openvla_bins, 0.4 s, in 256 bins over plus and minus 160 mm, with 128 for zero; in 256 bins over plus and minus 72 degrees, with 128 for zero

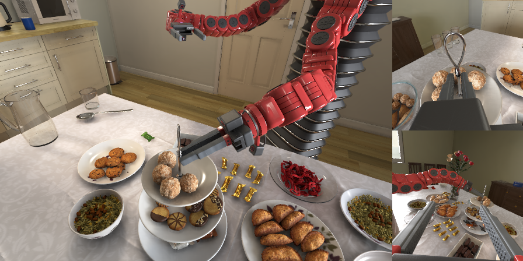R -16 -335 726, 36 62 -70, -93 17 -33, 80. L -24 53 416, -89 45 -2, -31 -57 76, 12. Camera 1298, 3 -80 -59

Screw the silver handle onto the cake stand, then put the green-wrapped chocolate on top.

128 128 128 128 128 128 255 128 126 127 128 128 128 69
